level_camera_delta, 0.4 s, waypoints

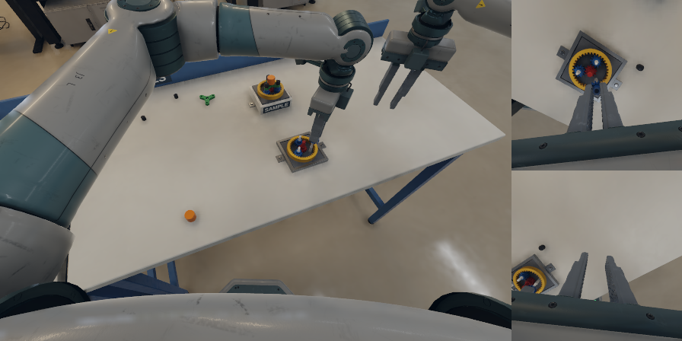R 352 426 493, 0 100 0, 94 0 -33, 32. L 164 479 420, 0 100 0, 49 0 87, 13. Base. Camera 562, 0 84 54, 100 0 0

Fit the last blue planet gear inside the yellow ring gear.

R498499500500500500500 L497500500500500500487 B500500500
